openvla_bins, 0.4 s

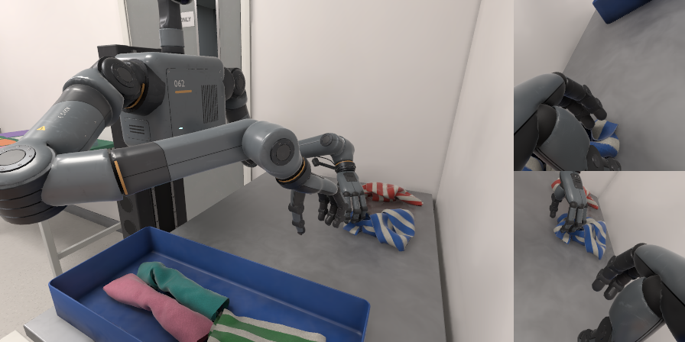R 119 107 593, 8 93 37, 84 -26 47, 49, tips 16 14 124, 27 79 124, 6 80 125, -16 80 121. L 279 138 889, 1 97 22, -10 -22 97, 49, tips 17 -14 124, 27 -79 125, 6 -80 125, -16 -80 121. Base. Camera 1260, 0 -95 -32

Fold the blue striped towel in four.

128 128 128 128 128 128 130 128 128 128 128 128 128 128 128 128 128 128 128 129 127 116 128 128 128 130 128 128 128 128 128 128 128 128 128 128 128 128 128 128 128
